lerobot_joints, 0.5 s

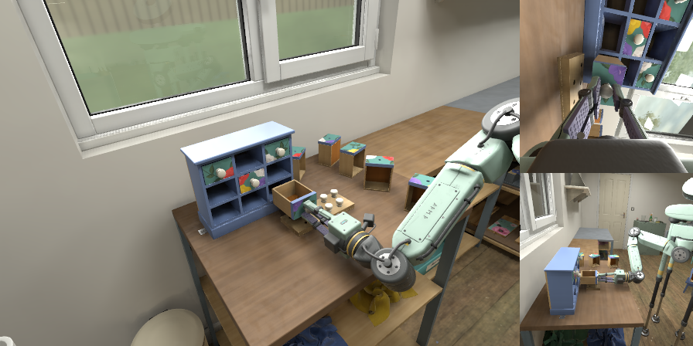R joints 88 103 -128 136 -19 -91 26, 660 -317 72, 75 -66 0, 11 12 99, 19. Torso joints 572. Base. Camera 562 281 528, 31 -82 -48, -95 -30 -10
{"j1.pos": 88.2, "j2.pos": 102.8, "j3.pos": -127.8, "j4.pos": 136.3, "j5.pos": -18.9, "j6.pos": -91.2, "j7.pos": 25.7, "grip.pos": 16, "t1.pos": 572.0, "forward.pos": 0.0, "left.pos": 0.0, "turn_left.pos": 0.0}

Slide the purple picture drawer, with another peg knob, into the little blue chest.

{"j1.pos": 87.7, "j2.pos": 102.6, "j3.pos": -127.5, "j4.pos": 132.9, "j5.pos": -19.6, "j6.pos": -88.4, "j7.pos": 26.6, "grip.pos": 0, "t1.pos": 572.0, "forward.pos": 0.2, "left.pos": 0.1, "turn_left.pos": 0.0}
